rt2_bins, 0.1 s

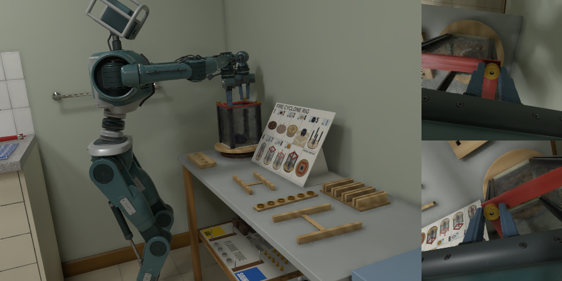R 503 109 1027, 1 0 -100, -4 100 0, 25. L 605 294 1028, 1 0 -100, 99 17 0, 24. Base. Camera 321 -1581 1251, 4 97 -23, 99 -6 -8

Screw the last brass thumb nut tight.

0 128 128 128 128 128 84 255 128 128 128 128 128 84 254 128 128 128
